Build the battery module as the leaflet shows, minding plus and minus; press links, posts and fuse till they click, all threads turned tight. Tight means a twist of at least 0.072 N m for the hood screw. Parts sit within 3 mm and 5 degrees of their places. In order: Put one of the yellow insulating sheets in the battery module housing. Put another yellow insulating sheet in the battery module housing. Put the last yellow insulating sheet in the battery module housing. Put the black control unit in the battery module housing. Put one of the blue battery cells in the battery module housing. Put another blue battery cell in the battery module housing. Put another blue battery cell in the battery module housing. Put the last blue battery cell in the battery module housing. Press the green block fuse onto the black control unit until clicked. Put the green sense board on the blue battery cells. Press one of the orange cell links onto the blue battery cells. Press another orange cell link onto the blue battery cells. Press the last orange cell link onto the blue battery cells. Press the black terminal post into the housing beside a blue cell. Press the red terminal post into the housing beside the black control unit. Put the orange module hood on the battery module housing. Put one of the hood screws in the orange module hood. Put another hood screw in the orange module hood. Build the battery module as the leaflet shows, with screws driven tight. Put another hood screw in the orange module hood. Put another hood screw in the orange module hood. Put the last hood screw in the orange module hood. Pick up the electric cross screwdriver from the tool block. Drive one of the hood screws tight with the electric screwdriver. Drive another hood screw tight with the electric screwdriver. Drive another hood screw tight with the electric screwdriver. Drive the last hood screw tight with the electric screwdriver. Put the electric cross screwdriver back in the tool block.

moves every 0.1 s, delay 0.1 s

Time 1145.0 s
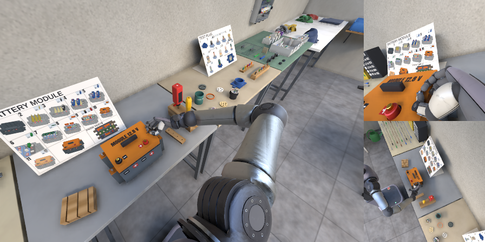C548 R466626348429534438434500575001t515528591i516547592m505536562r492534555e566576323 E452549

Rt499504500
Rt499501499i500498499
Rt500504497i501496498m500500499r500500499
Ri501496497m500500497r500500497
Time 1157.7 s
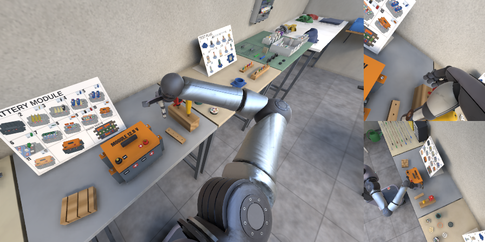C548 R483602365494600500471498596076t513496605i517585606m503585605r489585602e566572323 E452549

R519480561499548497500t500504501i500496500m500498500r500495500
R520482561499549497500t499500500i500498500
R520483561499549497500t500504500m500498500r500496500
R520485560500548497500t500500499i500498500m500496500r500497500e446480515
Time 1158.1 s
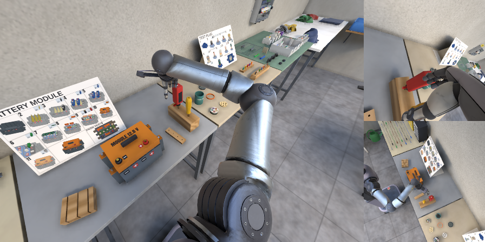C548 R490595386497600499527502596071t513499605i517581606m503584605r489580602e554563329 E452549

R519490557500545497500t500502499i500496500m500495500r500497500
R514504543501535498500t500501500m500495500
R510517528501524498500t500504500i500499500m500499500
R505519514t500509500i500497500m500498500
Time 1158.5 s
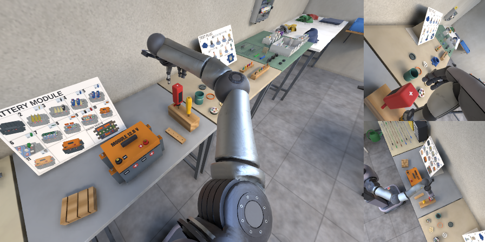C548 R496593403499600499569502573064t513501604i517577606m503578605r490577602e537557333 E452549

R503511505501505499500t500502500i501500500m500499500
R501503501t500498500i501500500m500498500
hold
hold
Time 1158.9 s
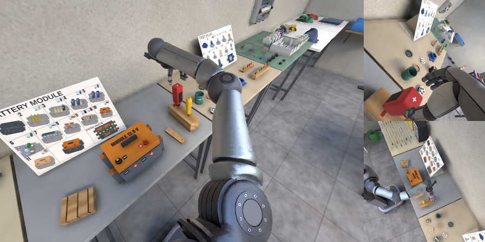C548 R497597406500600500574500568060t513504605i518577606m503577605r490577602e532558334 E452549

hold
R500509498
R500519498
R500528498501500500500
R500531498501501500500
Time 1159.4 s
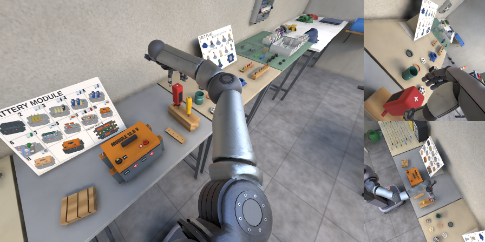C548 R497598406500600500574500568062t513502605i518577606m503577605r490577602e532559334 E452549

R500529498
R500525498501501499500
R500516498
hold
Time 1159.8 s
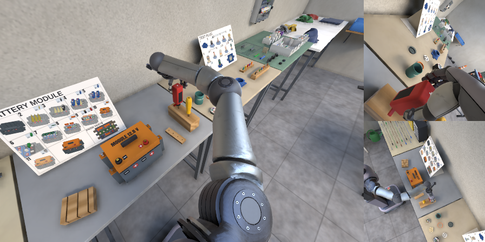C548 R497610406500600501574499567062t513502605i518577606m503577605r490577602e533562334 E452549

hold
Rt500504500i500497500m500496500r500496500
Rt500505500i500496500m500495500r500495500
Rm500495500r500495500
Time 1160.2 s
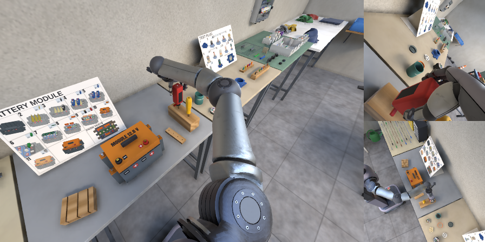C548 R497612406501600501574498567061t513503605i518576606m503576605r490576602e533563335 E452549

Rt500504500i500496500m500495500r500495500
Rt500504500i500496500m500495500r500495500
Rt500504500i500496500m500495500r500495500
Rt500504500i500496500m500495500r500495500
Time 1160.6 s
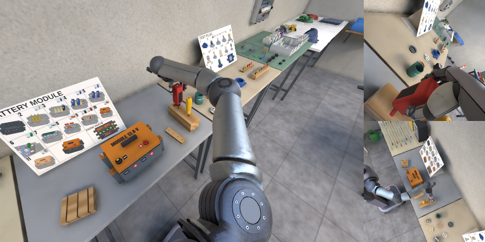C548 R497612406501600501574498567051t513508605i518572606m503570605r490571602e533563335 E452549

Rt500504500i500495500m500495500r500495500
Rt500504500i500495500m500495500r500495500
Rt500504500i500495500m499500500r500495500
Rt500499500i500494500m500501500r500501500
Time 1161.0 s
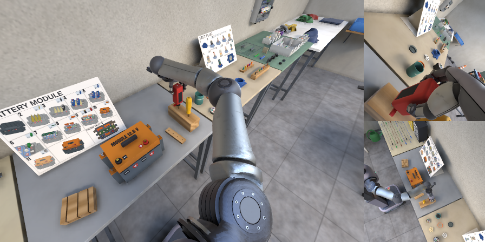C548 R497612406501600501574498567041t513512605i518566606m503564605r490564602e533563335 E452549

Ri500494500r500501500
Rt500515497i499492498m501495499r500498499
Rt502532491i499485496m500490498r500496499
Rt504543483i499478493m500487496r500494499
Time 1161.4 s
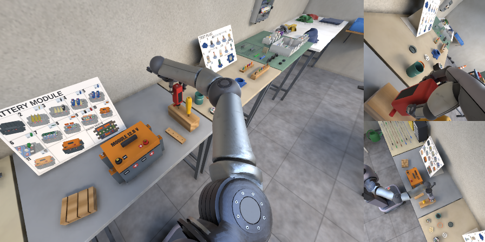C548 R497612406501600501574498567039t513511605i518562606m503564605r490564602e533563335 E452549

Rt504541484
Rt504541483i499475492m501486496
Rr501494499
Ri500475492
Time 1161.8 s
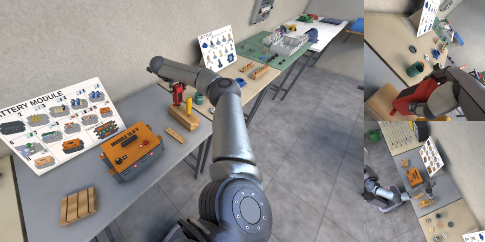C548 R497612405501600501574498567036t513515604i517563605m503563605r489563602e533563335 E452549

hold
hold
hold
hold
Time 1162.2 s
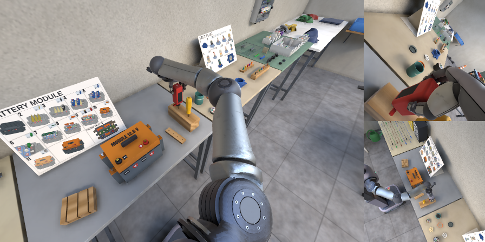C548 R497612405501600501574498567036t514514604i518563605m504562605r490562602e533563335 E452549

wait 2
R500487498
R500476498e501495499
R500464498e500492499
R501458498e500491498
R500455498500499500500
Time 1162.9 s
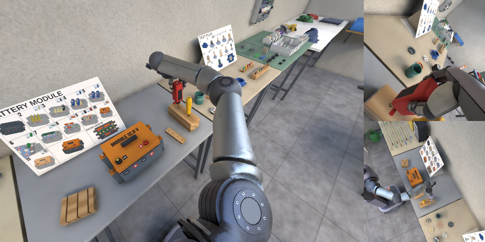C548 R497606405501600501574499567036t514514604i518563605m504563605r490562602e533562334 E452549

R499456495500496500500
R496464486500484500500
R493474474500470500500t501541483
R491483465500459500500
